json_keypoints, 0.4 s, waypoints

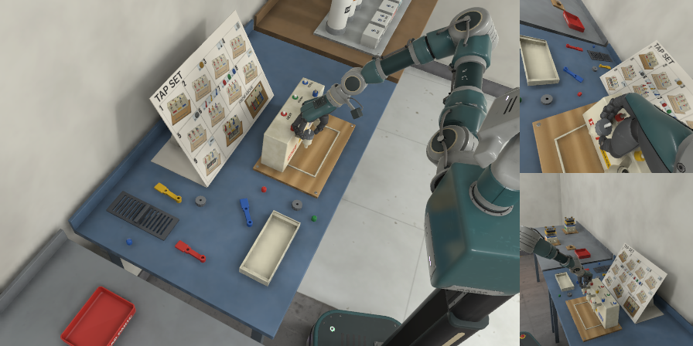R 348 -462 978, 1 0 -100, 96 28 1, 32, tips 9 25 123, 25 69 124, 8 75 125, -10 42 56, -22 41 51. Base. Camera 469 510 2042, 1 -60 -80, -99 -11 7
{"arm": {"points": [346.8, -462.7, 1098.4, 323.0, -469.7, 978.2, 372.6, -455.2, 978.6], "thumb": [8.9, 25.4, 123.1], "index": [25.3, 68.9, 124.4], "middle": [7.9, 75.2, 124.9], "ring": [-10.0, 41.7, 56.3], "little": [-22.3, 41.1, 51.3]}, "base": [0.0, 0.0, 0.000]}

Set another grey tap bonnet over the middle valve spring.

{"arm": {"points": [346.3, -462.9, 1098.0, 318.2, -471.4, 977.7, 376.6, -454.4, 978.2], "thumb": [14.4, 18.5, 124.0], "index": [23.7, 74.6, 125.2], "middle": [6.4, 74.8, 125.1], "ring": [-10.0, 40.6, 62.0], "little": [-21.3, 39.0, 56.4]}, "base": [-0.1, 0.1, 0.000]}
